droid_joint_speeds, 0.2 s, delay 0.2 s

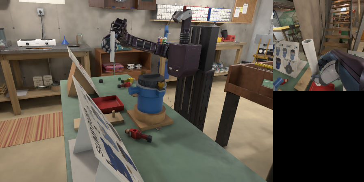R joints 103 24 -73 79 78 -62 82, 612 48 1102, 7 70 -71, 99 -10 0, 15, tips 13 24 105, 21 50 106, 5 52 105, -9 35 47, -18 35 43. Torso joints 527. Base. Camera 986 882 1245, -50 -78 -37, -85 53 3

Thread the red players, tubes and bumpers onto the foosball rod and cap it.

[0.28, 0.23, -0.02, 0.09, 0.32, -0.18, -0.10, 1.00, 0.000, 0.000, 0.000, 0.000, 0.000, 0.000, 0.000, 0.000, 0.000, 0.000, 0.000, 0.000, 0.000, 0.000, 0.000, -0.001, 0.000, 0.000, 0.00]
